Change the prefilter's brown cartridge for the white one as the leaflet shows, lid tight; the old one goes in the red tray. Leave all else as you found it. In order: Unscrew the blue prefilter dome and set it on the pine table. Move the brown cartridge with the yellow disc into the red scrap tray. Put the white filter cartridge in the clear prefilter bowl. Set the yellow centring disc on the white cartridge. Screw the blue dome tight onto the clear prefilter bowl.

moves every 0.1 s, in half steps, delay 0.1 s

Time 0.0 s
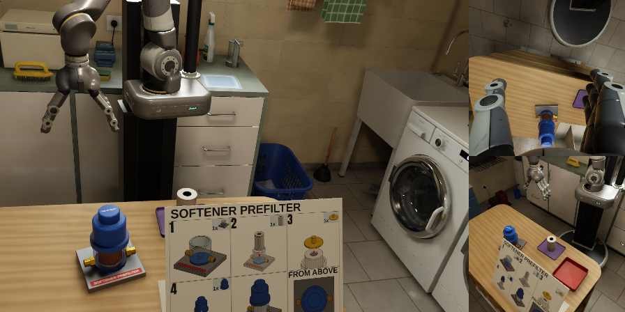C530 R403643523500600500591500542152t500408676i530590678m500590678r470590678e434526603

hold
R508496493500510500500
R517490482500524500500
R534484466500544500500
R547478452500564500500
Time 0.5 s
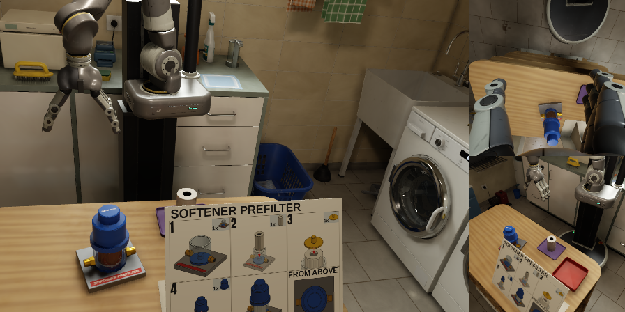C530 R406642520500600500596500529152t500408676i530590678m500590678r470590678e434526603

R555474445500574500500
R555476445500576500500
R555478445500576500500
R555478443499576498500
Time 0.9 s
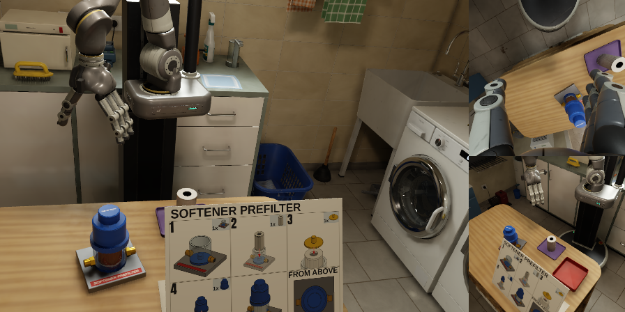C530 R418636508500600501596500472152t500408676i530590678m500590678r470590678e433527598

R555478443497576499500
R555478443498578501500
R558480443500580500500
R559482441499580498500
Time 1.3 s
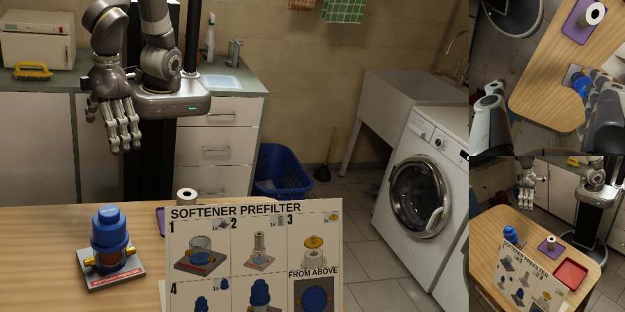C530 R431631495499600500563501422152t500408676i530590678m500590678r470590678e433529590

R558482439497580499500e501518452
R561484440497584499500
R562484439499586498500
R563486436500586500500
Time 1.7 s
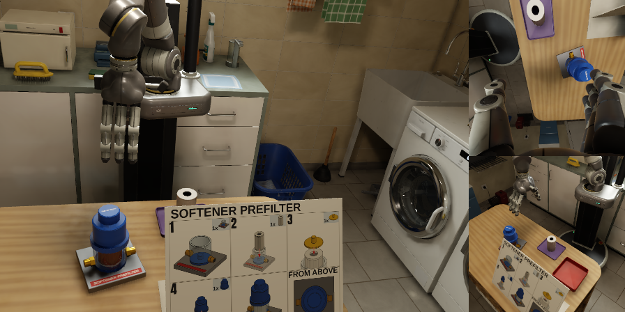C530 R442628483500600500511500401152t500408676i530590678m500590678r470590678e434533578

R564488433498588501500
R565488435497588499500
R567488434497590499500
R567492431497594499500
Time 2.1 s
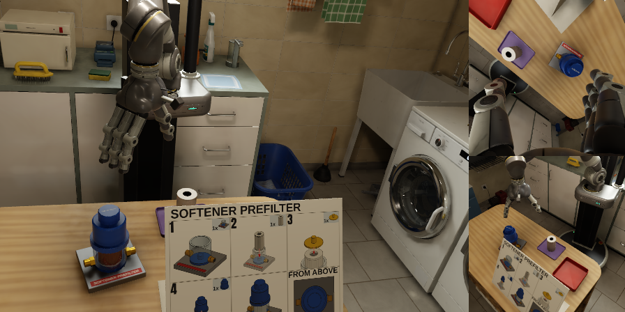C530 R457625469500600501445500416152t500408676i530590678m500590678r470590678e441540565

R568496429498594501500
R567494431498592501500
R565496435497588499500
R555498445497576499500
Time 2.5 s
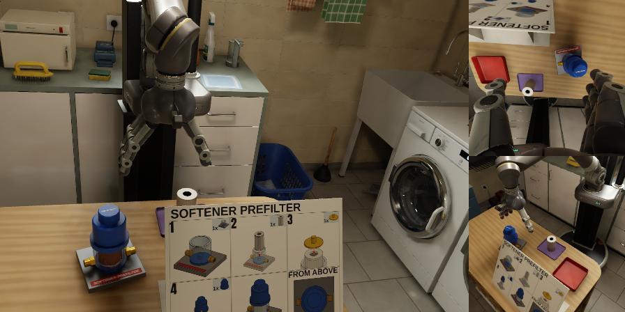C530 R474623452499600501401500483152t500408676i530590678m500590678r470590678e452553550

R535500460497552499500
R520500478499528498500
hold
R501500497
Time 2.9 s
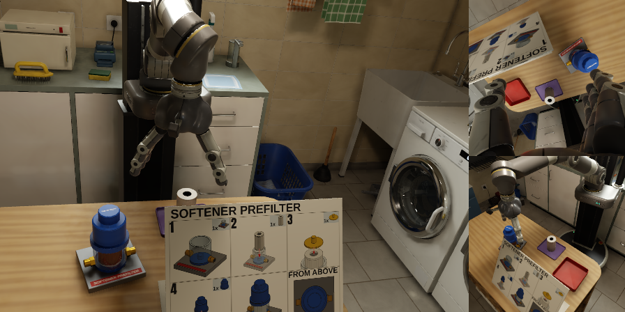C530 R482623445500600501402500518152t500408676i530590678m500590678r470590678e460565540

R499500498498500501500
hold
hold
R485500501500508500500t500506500i500494500m500494500r500494500
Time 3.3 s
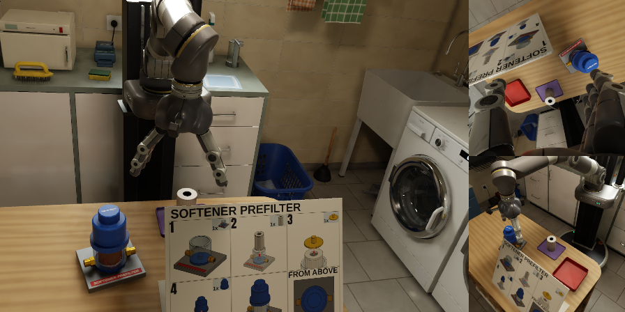C530 R482623444500600500402500518152t500408676i530590678m500590678r470590678e461566540

R468498504500520500500t500512500i500488500m500488500r500488500e476488506
R441496505500538500500i500489500m500489500r500489500e465478512
R417496506500556500500t500509499i500490499m500490499r500490499e466472516
R405498510499572498500t500508499i500489499m500490499r500490499
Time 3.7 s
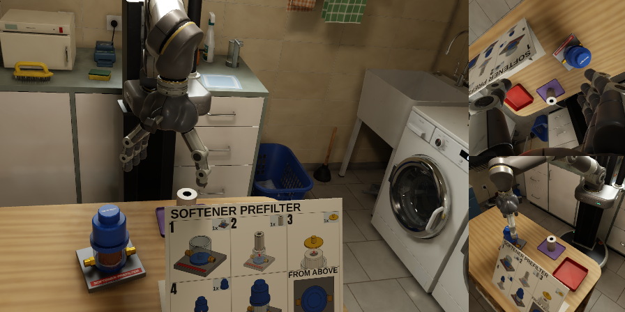C530 R474623445499600500406500534138t500418677i530579679m500579679r470579679e456563542

R403502510500582500500t500507500i500496500m500496500r500496500
R406518508500586500500t500507500i500495500m500495500r500495500
R417542506500588500500t500501500i500498500m500498500r500498500
R435564506500586500500t500504502i500493501m500493501r500493501
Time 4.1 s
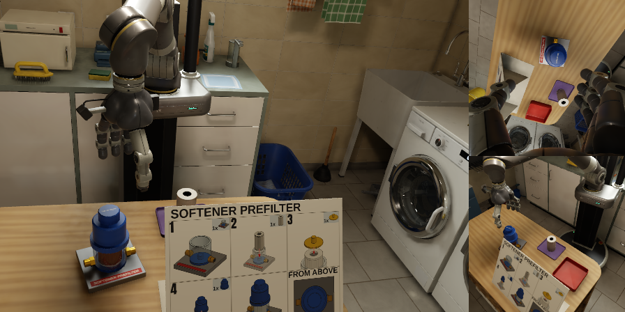C530 R451626447500600500451500587121t500427676i530571678m500571678r470571678e449557545

R453580505500580500500t500502499i500498500m500498500r500498500
R472582504501568502500t500501500i500499500
R487572500501554502500t500509500i500495500m500495500r500495500
R496552500498536501500t500501500i500501500m500501500r500501500e500506496
